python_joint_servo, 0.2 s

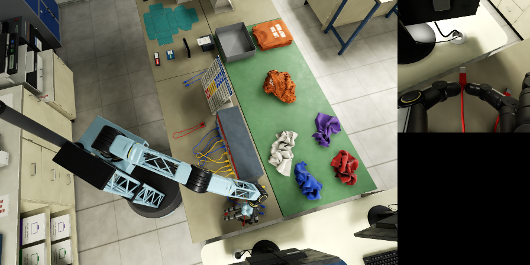R joints 85 86 18 53 114 -66 33, 73 -834 52, -62 -5 -78, -23 97 12, 6, tips 0 -17 158, 30 121 160, 0 12 161, -30 126 155. Torso joints 741. Camera -26 -639 1659, 30 22 -93, 48 -88 -5
arm.servo_j([1.491, 1.505, 0.314, 0.925, 1.993, -1.153, 0.584])
arm.gripper.move(0.006)
arm.move_thumb(0.000, -0.017, 0.158)
arm.move_index(0.030, 0.121, 0.160)
arm.move_middle(0.000, 0.012, 0.161)
arm.move_ring(-0.030, 0.126, 0.155)
torso.move(0.741)

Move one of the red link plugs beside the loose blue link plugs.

arm.servo_j([1.484, 1.481, 0.293, 0.978, 1.857, -0.981, 0.451])
arm.gripper.move(0.000)
arm.move_thumb(0.000, -0.010, 0.154)
arm.move_index(0.030, 0.126, 0.156)
arm.move_middle(0.000, 0.001, 0.154)
